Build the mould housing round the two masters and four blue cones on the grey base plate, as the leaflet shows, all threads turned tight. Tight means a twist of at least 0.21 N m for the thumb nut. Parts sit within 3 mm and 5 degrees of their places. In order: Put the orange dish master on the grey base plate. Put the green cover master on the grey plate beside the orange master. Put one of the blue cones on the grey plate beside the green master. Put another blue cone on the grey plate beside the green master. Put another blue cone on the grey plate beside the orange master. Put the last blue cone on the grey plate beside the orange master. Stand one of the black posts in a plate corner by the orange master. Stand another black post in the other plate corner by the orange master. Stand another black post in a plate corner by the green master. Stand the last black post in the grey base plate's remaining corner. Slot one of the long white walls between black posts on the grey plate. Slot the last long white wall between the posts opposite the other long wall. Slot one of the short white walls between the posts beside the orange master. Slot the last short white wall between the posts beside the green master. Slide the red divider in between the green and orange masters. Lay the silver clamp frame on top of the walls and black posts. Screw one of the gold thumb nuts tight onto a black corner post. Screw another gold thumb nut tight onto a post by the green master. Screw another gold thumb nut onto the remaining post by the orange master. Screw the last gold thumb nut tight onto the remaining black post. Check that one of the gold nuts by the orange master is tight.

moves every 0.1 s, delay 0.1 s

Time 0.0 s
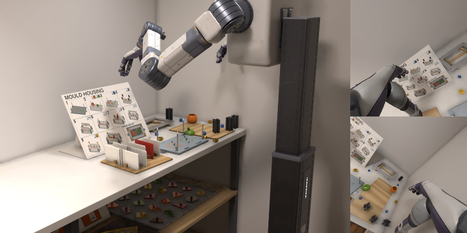C513 R566566836500600500418500558096t515488623i521606624m504606625r487607622l472604602e641564784 L455571763500600500582500442096t515512623i521394624m504394625r487393622l472396602e481556673

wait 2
Ri501500500r500489501l500498501
Ri502500500m501500500r500458494l502476507
Rm502500500r502436467l506446496
Rm502500500r503447447l507438468
Ri501500500r502475452l504460454
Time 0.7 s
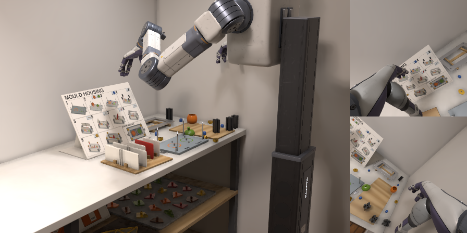C513 R566566836500600500418500558096t515488623i523605624m505606625r488552605l476565606e641564784 L455571763500600500582500442096t515512623i521394624m504394625r487393622l472396602e481556673

hold
Rl501500485
Rt500501500i500499500m500499500r500500498l501500494
R496507503500501500500t500512501i500486501m500488500l501500496
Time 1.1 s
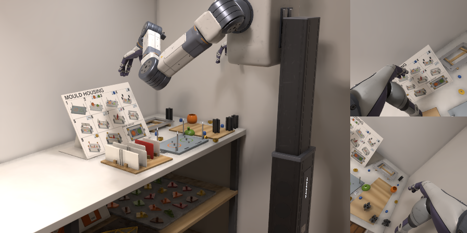C513 R566566836500600500418500558096t515488623i524605624m506606625r490540567l478539563e641564784 L455571763500600500582500442096t515512623i521394624m504394625r487393622l472396602e481556673

R489517507500504500500
R481529512500507500500t500507501i500494500m500488500
R473540516500509500500t500505500i500497500m500495500
R469547519500510500500t500504500i500498500m500499500r500500499
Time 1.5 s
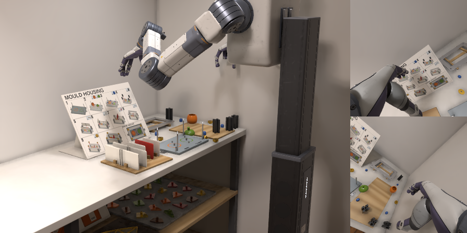C513 R561574839500600500423500563080t515498624i524593625m506593625r490540567l479539560e636567783 L455571763500600500582500442096t515512623i521394624m504394625r487393622l472396602e481556673

R467550519500511500500t500511501i500493501m500497500r500501498l500500498
R467550520501511500500t500505500i500498500r500500499l500500499
R468549520501511500500t500499500i500501500m500499500l500500501
R467550520501512501500r500500501l500500501
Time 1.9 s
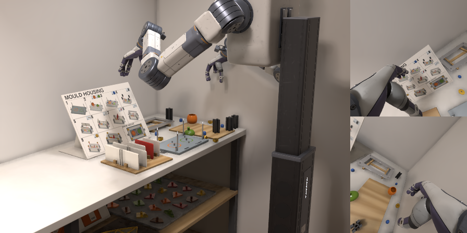C513 R547595847501600499433501574068t515507625i524589626m506590625r490540565l478539559e623573782 L455571763500600500582500442096t515512623i521394624m504394625r487393622l472396602e481556673

R467550520501512501500
R467551520501511500500
R467550520501511500500
R468549520501511500500
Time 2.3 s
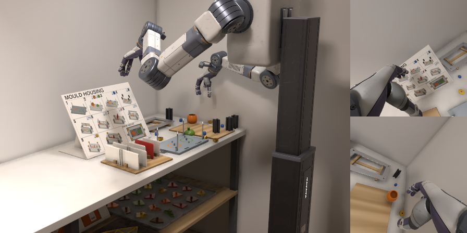C513 R534616855500600499446501584074t515502625i524591626m506591625r490540566l478539560e605575781 L455571763500600500582500442096t515512623i521394624m504394625r487393622l472396602e481556673

R469548519501511500500
R476541514501508500500
R485532507501505500500
R495520503
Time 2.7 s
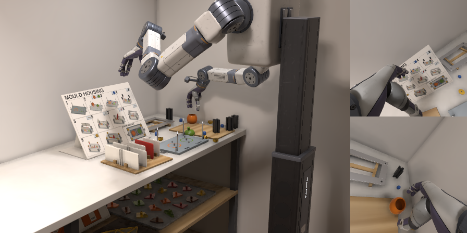C513 R523634862501600498457502590074t515502624i524591626m506591625r490540566l478539560e589572782 L455571764500600500582500442096t515512623i521394624m504394625r487393622l472396602e481556673

hold
R500501501501500501500
R500500500
hold
